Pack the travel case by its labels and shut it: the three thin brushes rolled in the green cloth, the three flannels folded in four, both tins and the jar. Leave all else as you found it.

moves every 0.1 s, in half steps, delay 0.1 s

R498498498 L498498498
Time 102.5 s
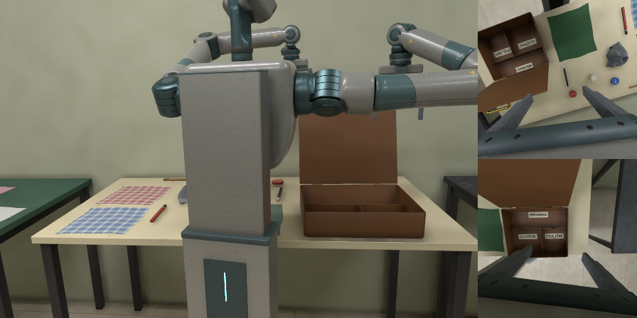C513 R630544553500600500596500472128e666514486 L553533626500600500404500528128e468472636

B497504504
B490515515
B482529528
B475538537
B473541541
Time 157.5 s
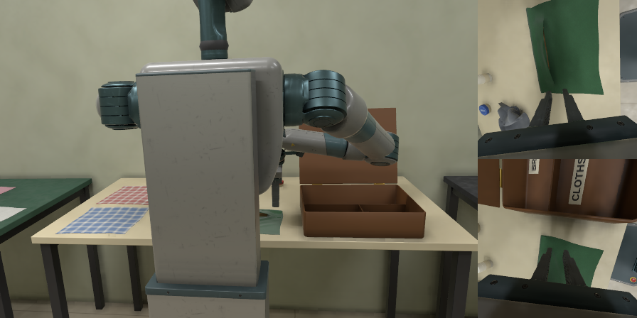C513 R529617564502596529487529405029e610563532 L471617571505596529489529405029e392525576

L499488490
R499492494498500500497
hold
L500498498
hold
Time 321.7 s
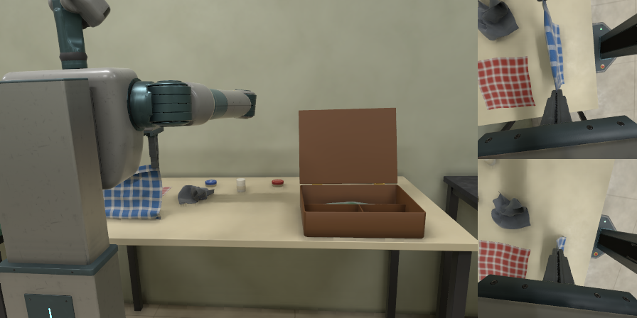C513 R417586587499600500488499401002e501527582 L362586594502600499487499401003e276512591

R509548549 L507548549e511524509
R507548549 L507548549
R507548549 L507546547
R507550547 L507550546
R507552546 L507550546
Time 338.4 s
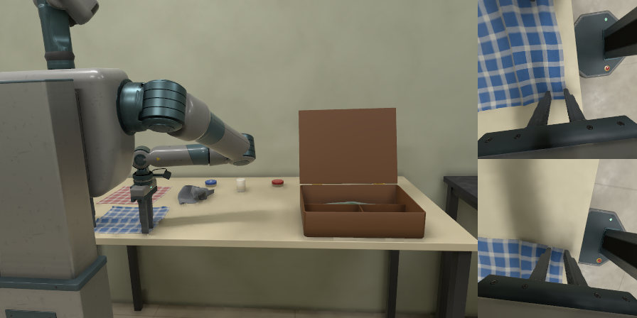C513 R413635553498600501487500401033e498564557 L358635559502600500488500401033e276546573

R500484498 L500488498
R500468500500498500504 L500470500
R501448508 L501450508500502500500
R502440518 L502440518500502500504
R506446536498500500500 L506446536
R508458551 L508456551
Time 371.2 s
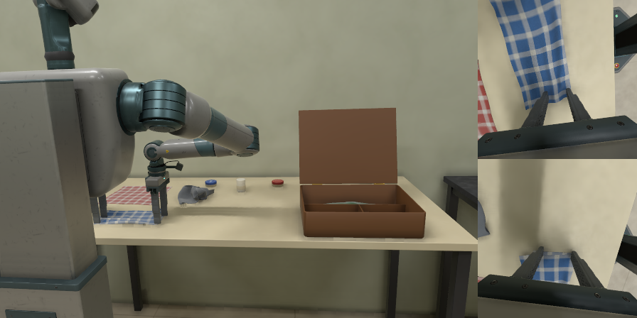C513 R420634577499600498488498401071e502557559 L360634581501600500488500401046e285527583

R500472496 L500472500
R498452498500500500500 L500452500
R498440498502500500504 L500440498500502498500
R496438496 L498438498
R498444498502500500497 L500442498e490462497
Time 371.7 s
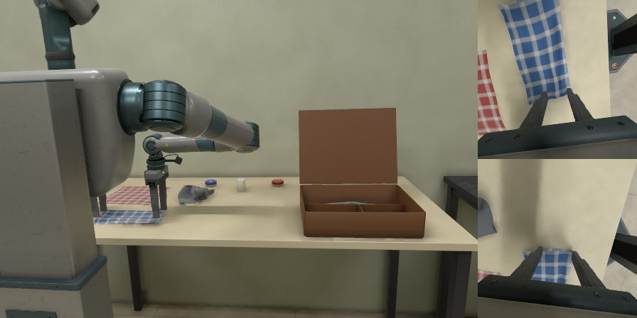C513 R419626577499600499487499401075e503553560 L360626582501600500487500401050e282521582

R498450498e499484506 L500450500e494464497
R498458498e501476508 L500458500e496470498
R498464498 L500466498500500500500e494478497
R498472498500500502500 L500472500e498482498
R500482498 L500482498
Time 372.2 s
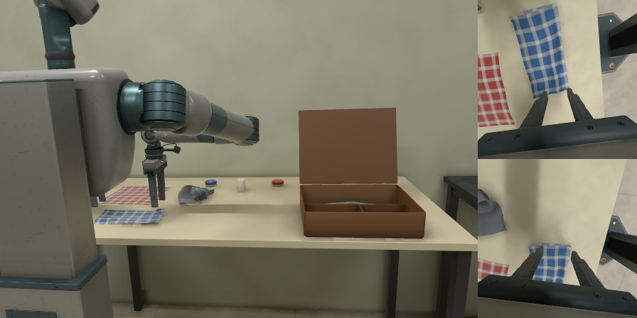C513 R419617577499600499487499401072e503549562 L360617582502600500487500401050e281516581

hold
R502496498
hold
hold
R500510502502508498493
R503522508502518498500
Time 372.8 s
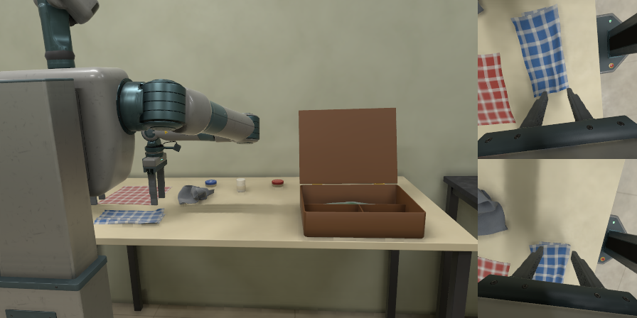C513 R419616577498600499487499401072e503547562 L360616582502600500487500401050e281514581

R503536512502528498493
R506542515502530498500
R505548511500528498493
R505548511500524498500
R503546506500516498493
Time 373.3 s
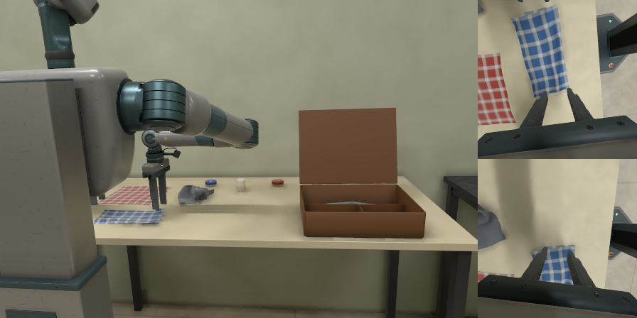C513 R419623580500600500471500404051e502552561 L360616582502600500487500401050e281514581

R502540502
R500532500
R500524498
R500514498
hold
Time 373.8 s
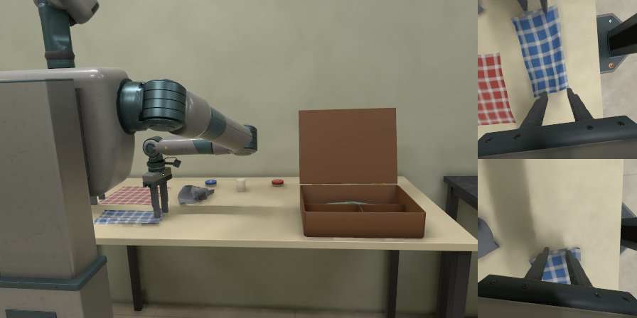C513 R419631581501600499464500407044e501557560 L360616582502600500487500401050e281514581

R502502498500500500503
hold
R502500498500500500497
hold
hold
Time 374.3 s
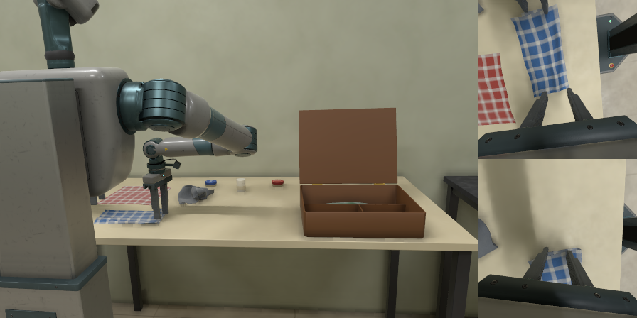C513 R420633581501600499464500407043e501557559 L360616582502600500487500401050e281514581

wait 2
R500502498
R500504498
R500506498500500502500
hold
R502500498
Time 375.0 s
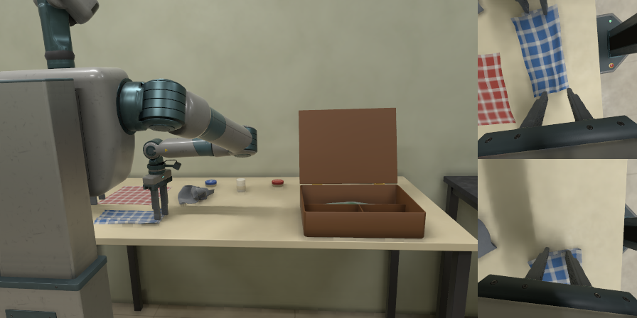C513 R419633581500600499464500407042e501558559 L359616582502600500487500401050e281514581

hold
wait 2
R500502498
R500504498
R500506498
R502504498
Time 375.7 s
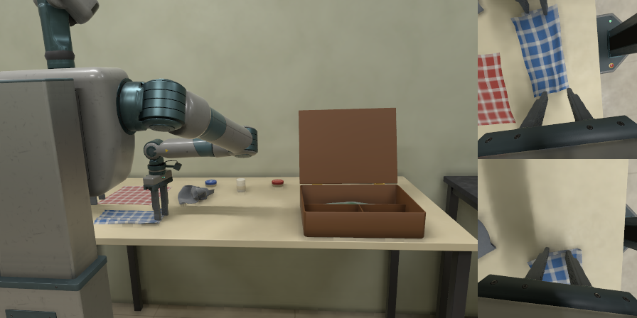C513 R419634581500600499464499407042e501558559 L360616582502600500487500401050e281514581

R502504498
R502504498
hold
R502504498500500500503
R502506496500498500500
R501504494500496500504
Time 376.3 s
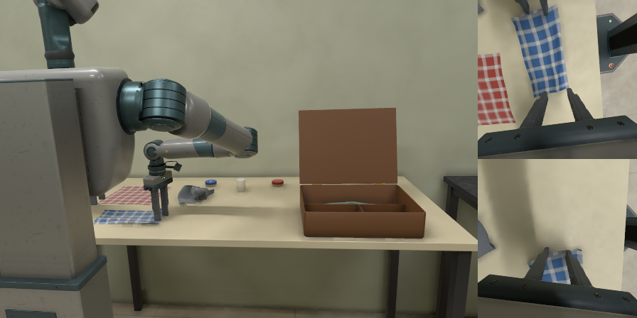C513 R419634581500600499464499407045e501559559 L360616582502600500487500401050e281514581

R501504492
R501504490500494498504
R501506490500494498500
R501506490500494498504
R503504490500494500500
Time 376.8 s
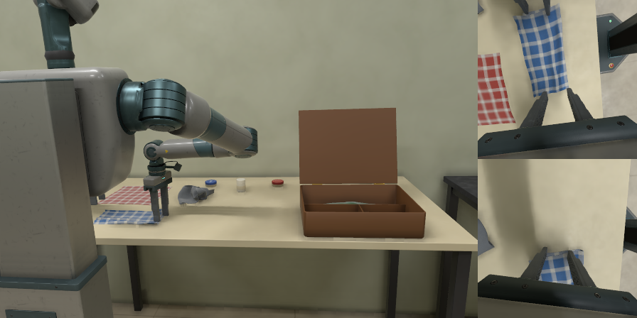C513 R419634580500600499467499406052e501558559 L360616582502600500487500401050e281514581

R503504490500494500504
R503504490500494500500
R501506490502494500504
R501506490502494500500
R501504490500494500504
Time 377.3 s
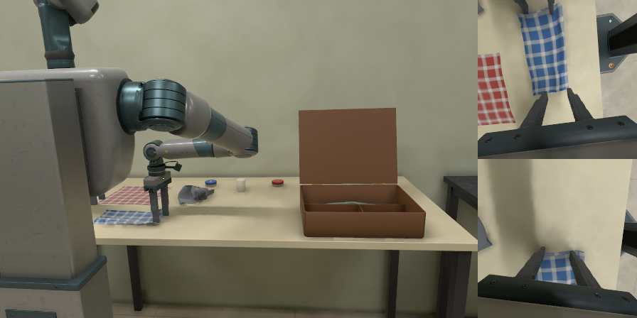C513 R419634579500600499471499404063e501558559 L360616582502600500487500401050e281514581

R503504490500494498500
R503504492500494498504
R503504492500494498500
R503506492500494500500
hold
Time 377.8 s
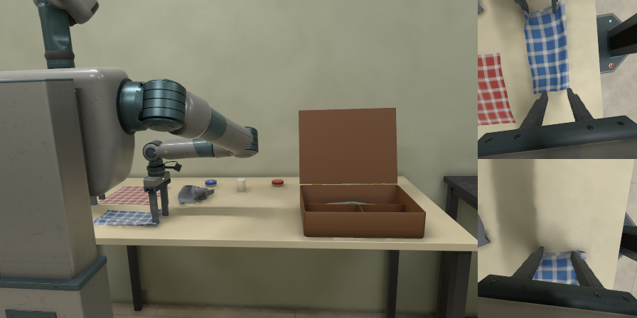C513 R419634578500600499475499403070e501558559 L359616582502600500487500401050e281514581

R503504494
hold
hold
hold
R509490493502494498500 L504496500500494502504
R515476490502490498505 L508494501500490504508
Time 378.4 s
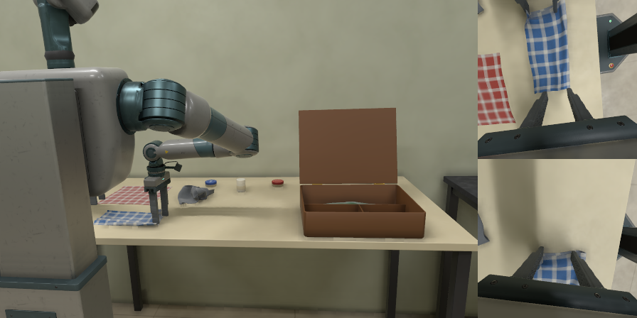C513 R419634577500600499477499403070e502558558 L359616582502600500487500401050e281514581

R523462489504480498500 L514492502500482504500
R525454487502474500500 L517492504500476502504
R521454486502466500500 L519494506500470500500
R510460485500462500500 L519496508500466500503
R494466487502458500500 L521498510500462500500
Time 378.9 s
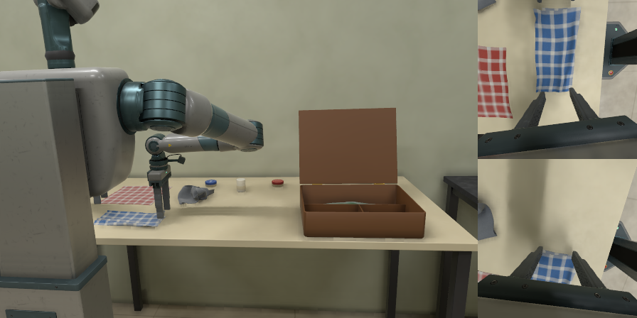C513 R424626575500600501497501400075e506551558 L363615584500600500506500400065e284515583

R483474488502456500503 L523500512498462500504
R473476489502456498500 L526500513498462500500
R469478489502456498504 L526500513498462500503e528502513
R468478487502456498500 L524500515498460502500
R468480487502456500500 L524500515498460502503
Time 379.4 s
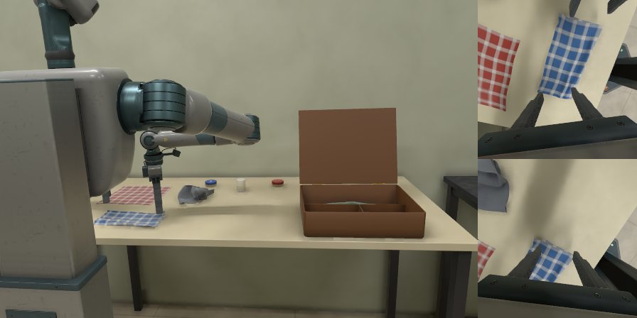C513 R419621573501600503529502404081e502547563 L368615587500600498534498406072e289516585

R468480487504456500500 L524500515498460502500
R468480487504456498503 L526500513498462500504
R469478489504456498500 L526498515498462500500
R467478490502458498500 L526498513498462502500
R463484490502458498500 L525500511498460502500
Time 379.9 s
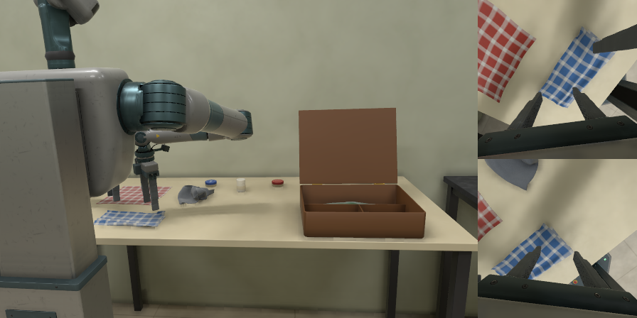C513 R412617571501600505558504419084e495543567 L373615590499600496559497420079e295517587

R461490490502456498503 L529502509498460502505
R455496493502456498500 L533504506498458502500e534506512
R449502496500456498500 L535504504498458502500
R447508498500456498500 L537506504500456502500
R447508498502458498503 L537506504500458502505
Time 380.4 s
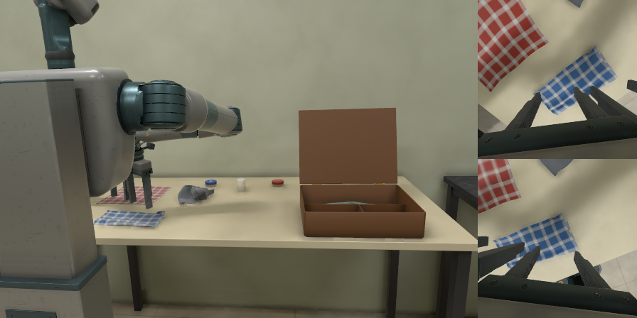C513 R403616570501600506579503439087e488541570 L379616592499600494579497439084e300518589

R447508498502458498500 L534506502500458502500
R439504497502456496500 L544502501500458504500
R452506499501460492500 L534504500499460508500
R460506498502466496500 L528504503501464506503
R466506500502470498500 L524504501500470504500
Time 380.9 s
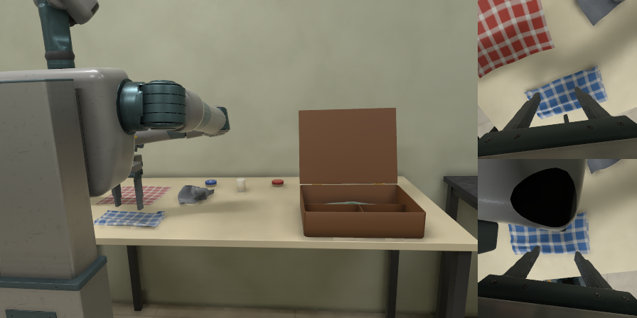C513 R392618570500600507594502465090e476541574 L386618593500600493594498465092e306521591

R470504497502474498505 L522502500500476502500
R476502499500480498500 L518502500500480502500
R482502498500484498500 L514502498500484502500
R490502499500490500497 L508500499
hold
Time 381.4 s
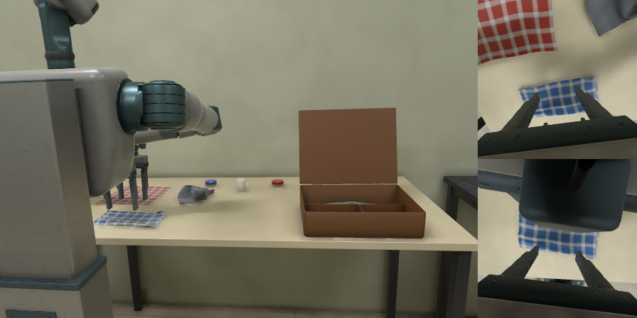C513 R386619570501600507598500481093e469540575 L390619594499600493598500481092e311522592

hold
R500498496
hold
hold
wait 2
R502520496500498500500 L499522492500498500500
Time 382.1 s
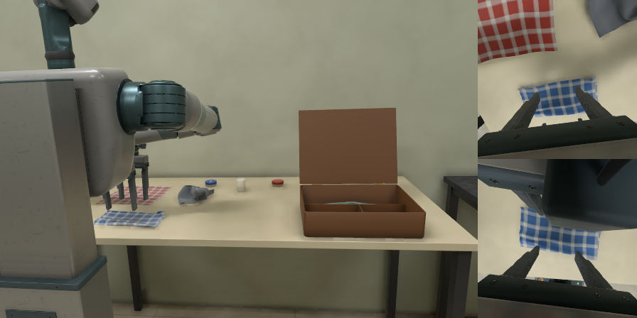C513 R386620570501600507598501482092e468540575 L390619594499600493598500482092e312522592

R501540494502498500500 L496546486500496500500e504526500
R501556494502496500500 L494564483498496500500
R499556494 L496562486500496500500
R501552494 L499554490
R500542496 L501542494
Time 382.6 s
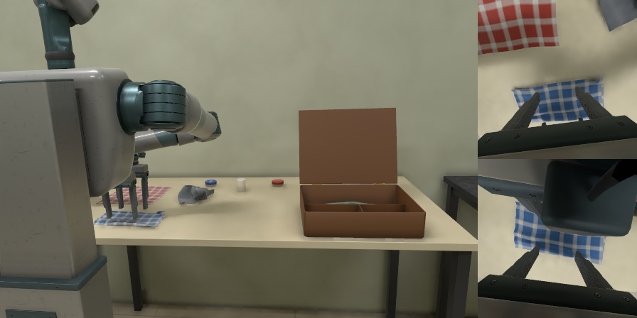C513 R386629569501600508599501484092e468545574 L389629592499600492599500484092e312527592

R502526498 L502526496
hold
hold
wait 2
R500500498 L500500498
R500502498 L500502498
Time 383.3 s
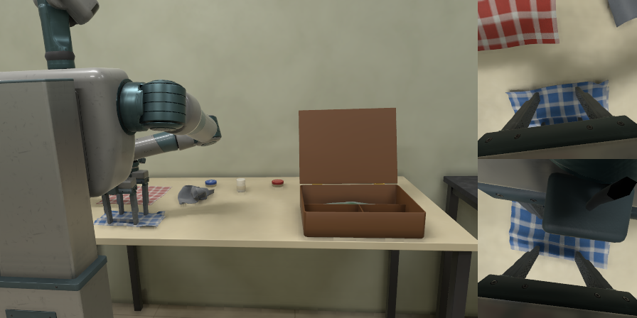C513 R386633569501600508599501484092e468549573 L389634591499600493599500485092e313532592

R500504498 L500506498
R502504498 L500506498
R502506498 L502508498
R502506500 L502510498
R500506500 L500508498
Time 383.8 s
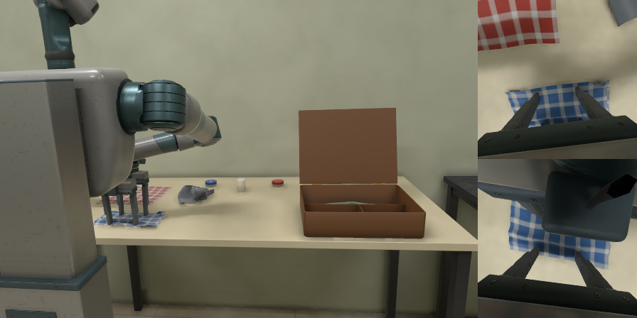C513 R386634569501600508599501484092e468550573 L389634591499600493599500485092e313532592

L500506498
R500506500500500500493 L500506498498500498493
R502504500
hold
L502506496
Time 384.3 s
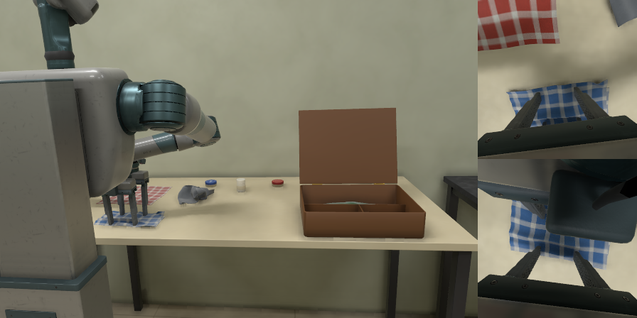C513 R386634569501600508599500484085e467550573 L389634591499600493599500485085e313532592

R500502498500500502495 L502504496500500498495
hold
R500504498
hold
R500504498500500502495 L502506496500500500495
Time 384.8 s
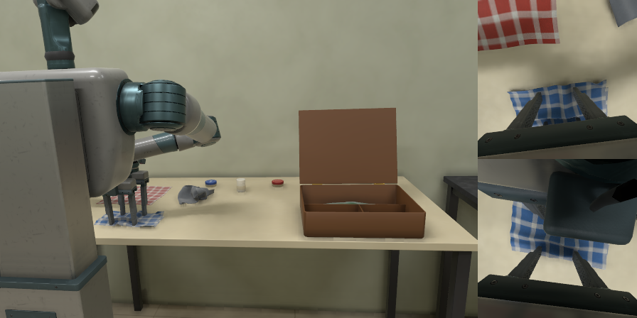C513 R386634569501600508599500484080e467550573 L389634591499600493599500485080e313532592

hold
R500502498
L500504496498500498500
R500504498500500502494 L500504496498500498495
hold
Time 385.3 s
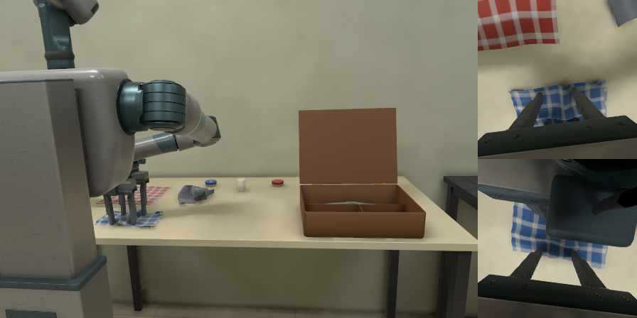C513 R386634569501600508599500484070e467550573 L389634591499600493599500485071e313532592

L502506496
hold
R500502500502500500495 L502506496500500498494
hold
R500504500
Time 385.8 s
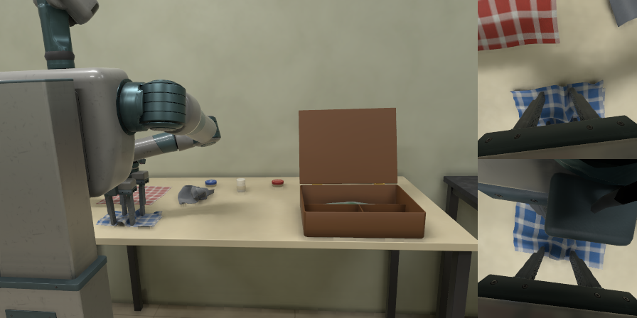C513 R386634569502600508599500484065e467550573 L389634591499600493599500485065e313532592

R502504498500500502500
R502504498500500502495 L502504496498500500495
hold
L502506496
hold
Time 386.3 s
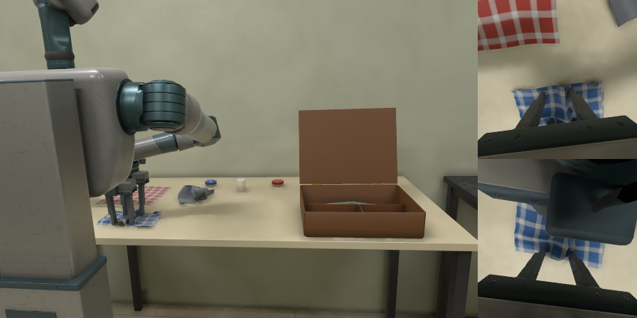C513 R386634569501600508599500484060e467549573 L389634591499600493599500485060e313532592

R500504498500500502495 L500506496500500498495
hold
R500502500
hold
R500504500500500500494 L502506496498500500494
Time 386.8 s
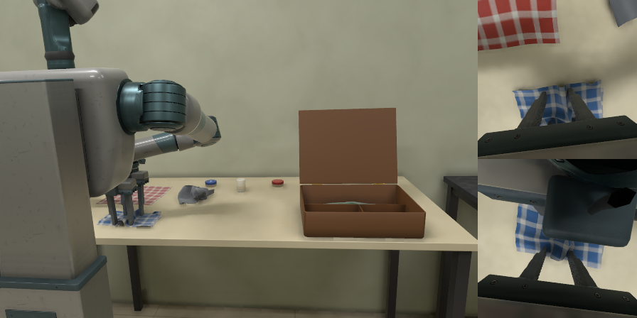C513 R386634569501600508599500484055e467550573 L389634591499600493599500485055e313532592

hold
hold
hold
R500502498500500502495 L502504496500502498495
hold
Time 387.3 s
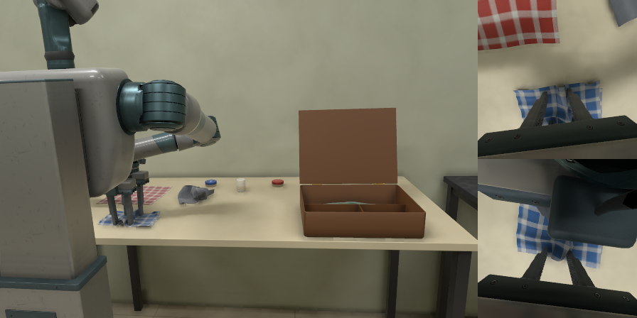C513 R386634569502600508599500484044e467549573 L389634591499600493599500485045e313532592

R502504498 L500506496
hold
R500504498502500500495 L500506496498500498495
hold
R500504498
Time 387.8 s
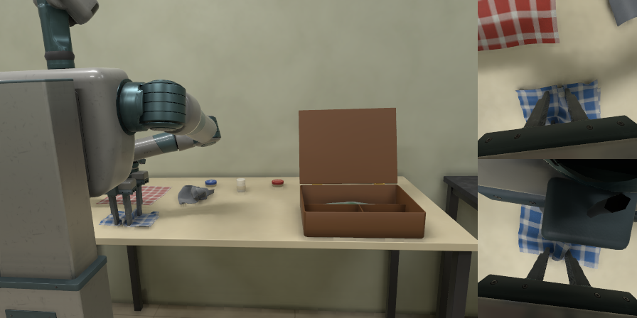C513 R386634569501600508599500484039e467549573 L389634591499600493599500484040e313532592

R500504498500500502500
R500504498500500502495 L502506496500500500495
hold
hold
hold
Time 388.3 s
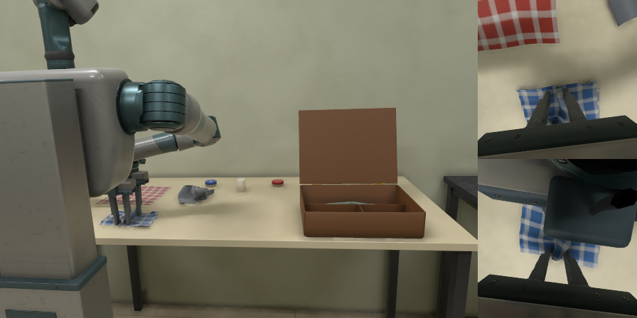C513 R386634569501600508599500484035e467549573 L389634591499600493599500484035e313532592

R500504498500500502494 L502504496498500498494
hold
L502506496
hold
R500504498500500500495 L502506496500500500495
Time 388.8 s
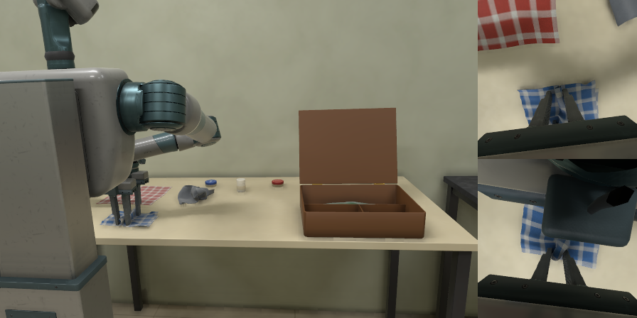C513 R386634569501600508599500484029e467550573 L389634591499600493599500484029e313532592

hold
hold
R502504500
R502504500500500502495 L500506496498500498494
hold
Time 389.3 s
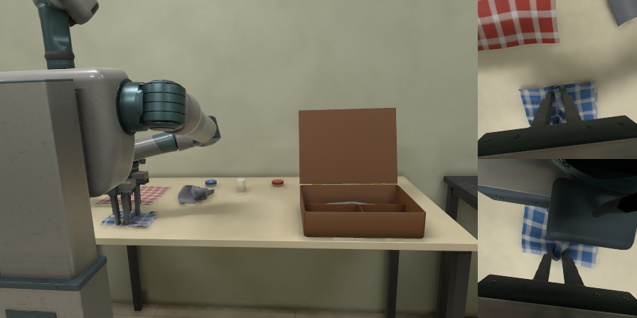C513 R386634569501600508599500484019e467549573 L389634591499600493599500484019e313532592

hold
L502506496
R500504498500500500494 L502506496500500500495
hold
hold
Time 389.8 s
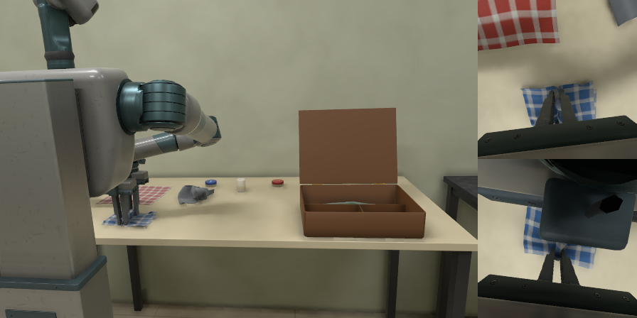C513 R386634569501600508599500484014e467550573 L389634591499600493599500485014e313532592

hold
R502504498502500500496 L502506496498500500495
hold
hold
hold
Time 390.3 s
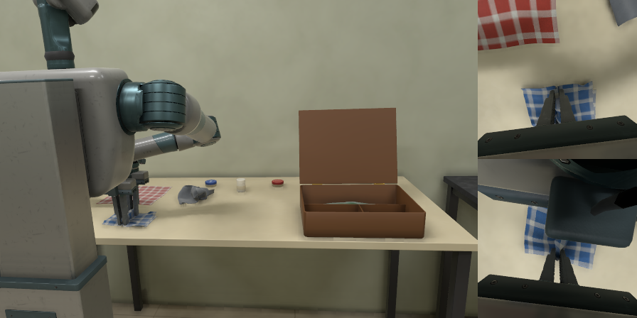C513 R386634569501600508599500484010e467549573 L389634591499600493599500485011e313532592

R502504498500500500497 L500504496500500498496
R502504498500500500497 L500506496500500498504
L500506496500500500504
hold
R500504498500500500497
